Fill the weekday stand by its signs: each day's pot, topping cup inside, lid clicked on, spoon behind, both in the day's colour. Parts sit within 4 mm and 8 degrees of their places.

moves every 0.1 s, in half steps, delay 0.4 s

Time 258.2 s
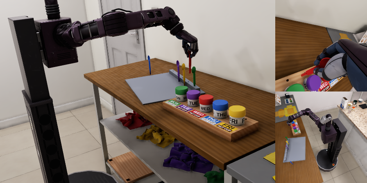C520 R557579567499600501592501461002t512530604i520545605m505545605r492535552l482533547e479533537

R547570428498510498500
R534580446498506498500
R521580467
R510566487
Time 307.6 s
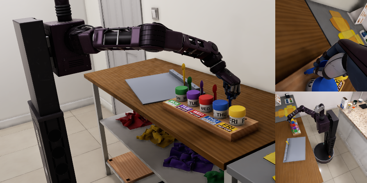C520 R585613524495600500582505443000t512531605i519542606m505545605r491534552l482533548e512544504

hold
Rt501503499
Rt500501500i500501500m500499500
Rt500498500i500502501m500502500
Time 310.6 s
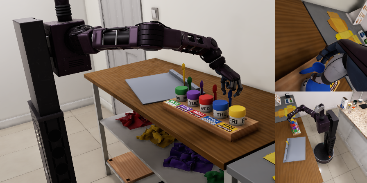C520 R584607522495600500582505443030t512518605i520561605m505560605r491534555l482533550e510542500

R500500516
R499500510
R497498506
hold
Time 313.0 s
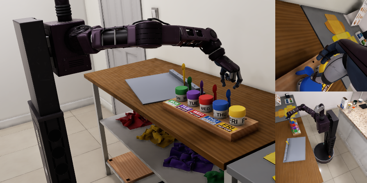C520 R581599522494600500582505443030t512518605i520561605m505560605r491534555l482533550e507540497

R498540502
R500532502
R504518503
R509506505
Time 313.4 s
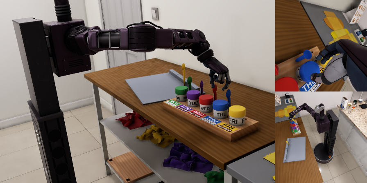C520 R572601521495600501582505443030t512518605i520561605m505560605r491534555l482533550e503541492

R511498508
R507498507
R503498505
hold
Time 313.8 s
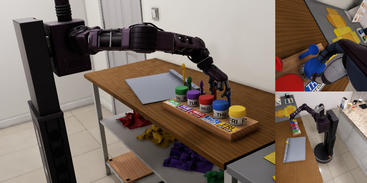C520 R573607522494600501582505443030t512518605i520561605m505560605r491534555l482533550e505542493

hold
hold
R496494499
R494484499
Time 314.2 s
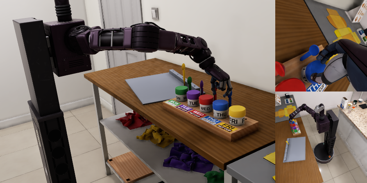C520 R574607523494600501582505443030t512518605i520561605m505560605r491534555l482533550e506542495

R494464499
R502450500
R536458501
R568476502
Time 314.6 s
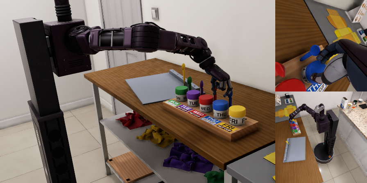C520 R574606523494600501582505443030t512518605i520561605m505560605r491534555l482533550e505541494

R560490503
hold
R502498500
hold
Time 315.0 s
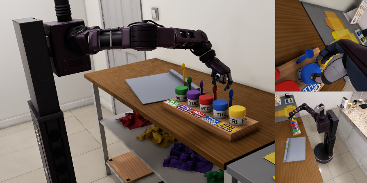C520 R578599522494600501582505443030t512518605i520561605m505560605r491534555l482533550e508539498

hold
hold
hold
R498500500
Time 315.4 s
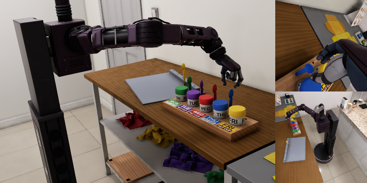C520 R584598522494600501582505443030t512518605i520561605m505560605r491534555l482533550e509539500

hold
hold
hold
R502534512
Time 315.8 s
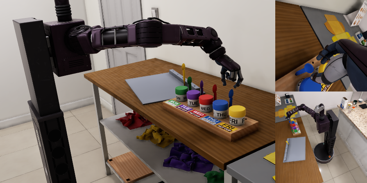C520 R584598522494600501582505443030t512518605i520561605m505560605r491534555l482533550e509539500

R505564521
R499556522
R492522517
R486500510
R487498506
R491498505
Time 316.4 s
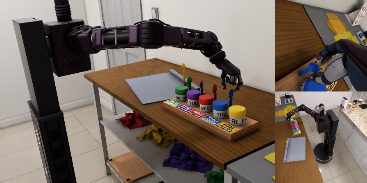C520 R585606525494600500582505443030t512518605i520561605m505560605r491534555l482533550e512542503

hold
hold
R498496502
R500492500
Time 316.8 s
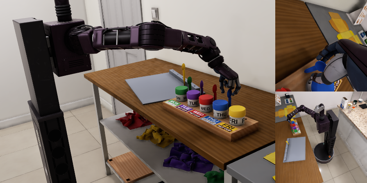C520 R583608526494600500582505443030t512518605i520561605m505560605r491534555l482533550e511542503

R502484498
R502464498e496484497
R498450498e493478493
R498458486
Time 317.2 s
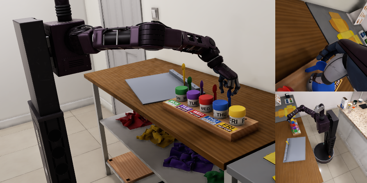C520 R583607527494600501582505443030t512518605i520561605m505560605r491534555l482533550e511542503

R500476474
R501490476
hold
hold
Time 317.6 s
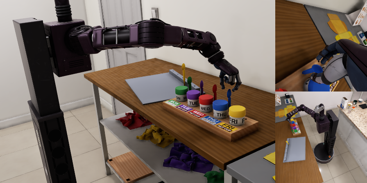C520 R583600526495600501582505444030t512518605i520561605m505560605r491534555l482533550e510539502

hold
hold
hold
R494486513t500489500i500510500m500511500
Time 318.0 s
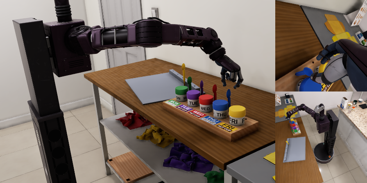C520 R584599522494600501582505443030t512518605i520561605m505560605r491534555l482533550e509539500

R490474529t500488500i500511500m500512500
R483470560500496500500i500509500
R476478585500494498500
R471488605500492498500
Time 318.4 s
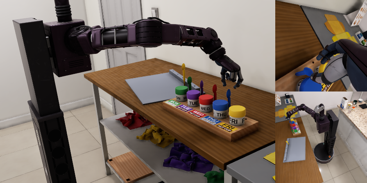C520 R584598523494600501582505443035t512516605i520563606m505563605r491534555l482533550e509539500

R468492609500492498500
R468496613500490500500e523476554
R468496611500490500500e522468562
R468496613500488498500e521468568
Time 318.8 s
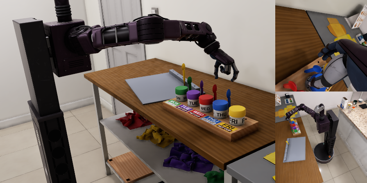C520 R580594537495600500584504446053t512506605i520572606m505572605r491534555l482533550e512536505

R466496612500488498500e518470571
R466496612500488498500e516474575
R466498610500488498500e513480579
R468498611500488498500e508478584
